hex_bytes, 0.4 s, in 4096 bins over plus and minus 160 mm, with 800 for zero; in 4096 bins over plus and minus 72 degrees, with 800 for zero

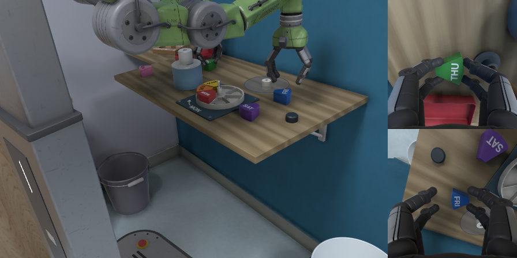R 243 364 919, 0 100 0, -90 0 44, 53, tips 18 -34 147, 18 35 147, -18 35 146, -18 -34 147. L 22 426 1326, 0 100 0, -90 0 -44, 32, tips 19 25 146, 18 -23 146, -18 -24 146, -18 24 146. Base. Camera 463, -4 49 87, 100 9 0

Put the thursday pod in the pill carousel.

80080080080080080093D8008008008008008008008008008008008008EB83F5EB8098088C0DE5800800800800800800800800800800800800800800800
